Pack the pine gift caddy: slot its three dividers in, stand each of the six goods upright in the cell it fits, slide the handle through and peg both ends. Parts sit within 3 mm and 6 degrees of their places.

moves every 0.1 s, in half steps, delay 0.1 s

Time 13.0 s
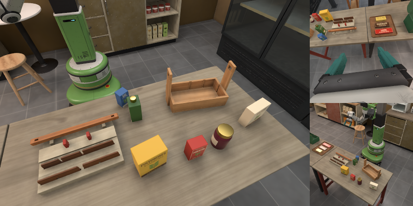C548 R331565406533565432411497454094e291585500

hold
B501502500
B505507500
B511514500
B516521500
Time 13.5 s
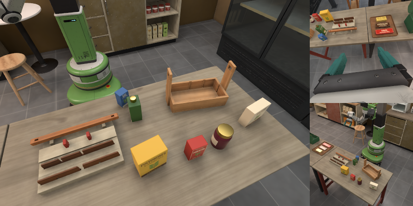C548 R334565404533565432411497454094e294585499

B521527499
B525533499
B530539500
B534544499
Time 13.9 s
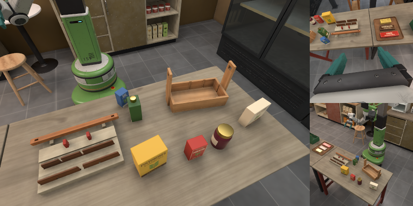C548 R351565397533565432411497454094e311585491

B536548499
B539551499
B541553499
B542554500
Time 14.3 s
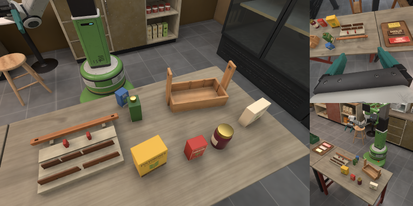C548 R375565385533565432411497454094e336585480

B542555499
B542555499
B541553499
B538551499
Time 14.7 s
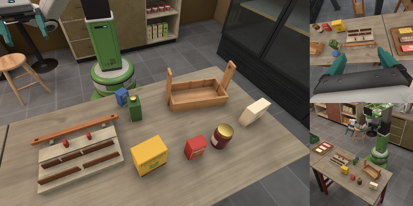C548 R402565373533565432411497455094e363585468

B536548500
B533543500
B529538499
B525533499
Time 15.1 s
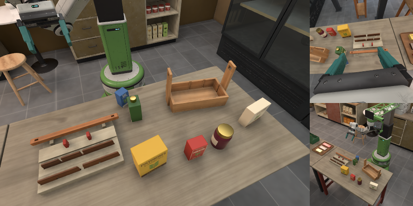C548 R424565364533565432411497455094e385585459

B521527500
B516520500
B510513500
B505507500
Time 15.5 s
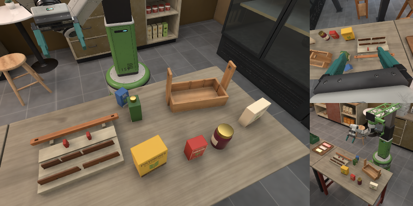C548 R435565359533565432411497455094e395584454

hold
hold
hold
E495503
E474515
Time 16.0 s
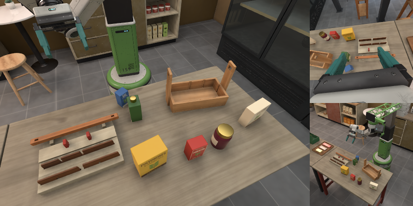C548 R435565358533565432411497455094e396585453

E443534
E410554
E387567
E381571
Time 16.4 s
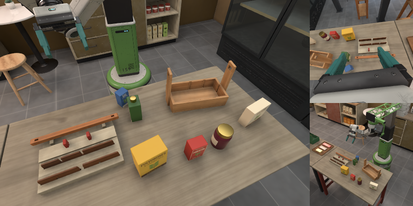C548 R435565359533565432411497455094e396585454

E393564
E422547
hold
hold
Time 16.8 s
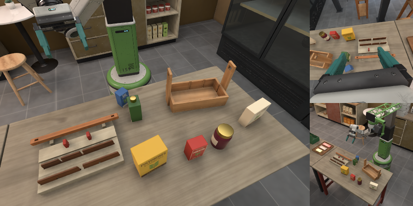C548 R435565359533565432411497455094e396585454

hold
hold
hold
hold
hold
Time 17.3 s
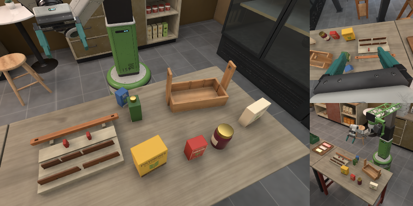C548 R435565359533565432411497455094e396585454

R499504486500502500460
R497508470502504502460
R498516456506514503460
R497524450509522505500
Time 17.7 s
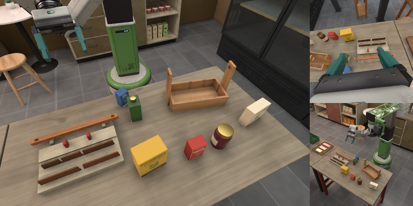C548 R435567353529567432409497459087e394583449

R496526454513528509460
R496524462517530510460
R497522470521530510460
R497522474523530508460
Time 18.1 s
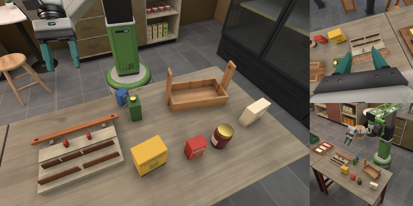C548 R434572344511577437403495478051e388576435

R498522478523530508500e477448424
R500524478523528508500e473436426
R502524478525526506500e477432426
R504526478524528502500e487438429
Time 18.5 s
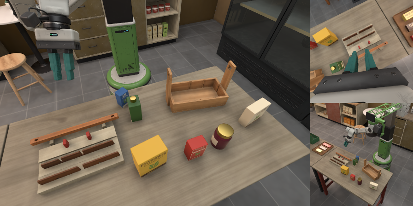C548 R434577339495587450400493497020e383564419

R505530473520530496500e498454438
R509536467513532493500e503470449
R512540461507532487500e502478464
R514542458498532484500e510496475
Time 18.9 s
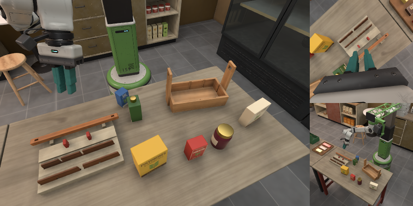C548 R436585332490592462402497520020e383557408

R512544461494534484500
R514544460494534484500
R512544461494532484500
R510544463495532486500
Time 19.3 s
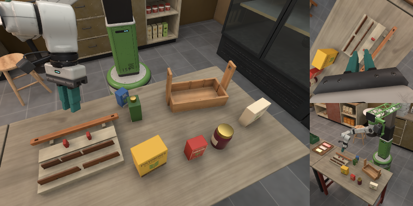C548 R438594324491592461410509543020e388563404

R507542467493536493500
R505542469496536498500
R501540474498536504500e523506466
R500538478503536506500e518484456
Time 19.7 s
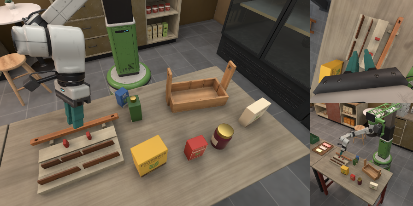C548 R439604317483591462425513564020e394568399

R496536482505536508500e515474450
R494536484509536507500e519472448
R494538484511534507500e523474448
R493538487511534505500e525476451
